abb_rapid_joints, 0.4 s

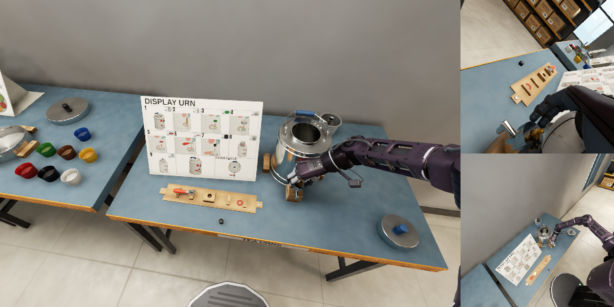R joints 85 39 -128 70 -22 48 68, 491 -163 99, 3 9 -100, -18 98 8, 36, tips 13 15 105, 20 63 105, 5 63 105, -8 34 55, -18 32 50. Torso joints 763. Base. Camera 127 9 678, 62 10 -78, 15 -99 0
MoveAbsJ [85.0,39.3,-128.3,70.2,-21.6,48.4,68.2], vmax, fine, tool0;
g_MoveTo 35.8;
Set_thumb [13.1,14.9,104.6];
Set_index [20.0,63.4,105.4];
Set_middle [4.9,63.1,104.9];
Set_ring [-8.4,33.6,55.1];
Set_little [-17.8,32.4,49.8];
Set_torso [762.6];
Set_base [0.0,0.0,0.0];

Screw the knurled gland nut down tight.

MoveAbsJ [85.1,40.5,-128.5,72.4,-21.3,45.3,69.5], vmax, fine, tool0;
g_MoveTo 24.9;
Set_thumb [13.1,17.7,104.7];
Set_index [20.0,54.4,105.4];
Set_middle [4.9,55.9,105.4];
Set_ring [-7.9,34.1,54.5];
Set_little [-17.6,32.4,50.0];
Set_base [0.1,-0.1,0.0];
